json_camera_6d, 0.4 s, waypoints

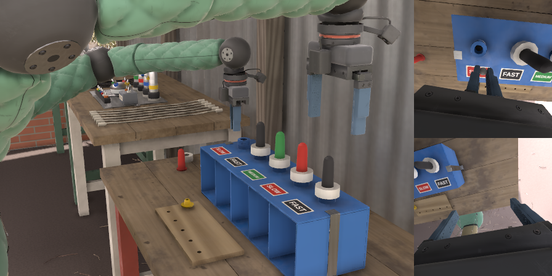R 210 -33 819, 2 96 29, 37 27 -89, 110. L 82 -35 1434, 2 96 29, 23 28 -93, 14. Base. Camera 611, -2 -96 -29
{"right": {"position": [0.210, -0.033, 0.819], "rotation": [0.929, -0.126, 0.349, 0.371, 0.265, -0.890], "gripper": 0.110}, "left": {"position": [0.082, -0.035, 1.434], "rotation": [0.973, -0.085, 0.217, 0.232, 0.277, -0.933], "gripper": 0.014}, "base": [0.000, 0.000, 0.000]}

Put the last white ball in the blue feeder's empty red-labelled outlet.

{"right": {"position": [0.210, -0.033, 0.820], "rotation": [0.929, -0.125, 0.349, 0.371, 0.265, -0.890], "gripper": 0.110}, "left": {"position": [0.107, -0.039, 1.458], "rotation": [0.929, -0.124, 0.349, 0.370, 0.267, -0.890], "gripper": 0.008}, "base": [0.000, 0.000, 0.000]}
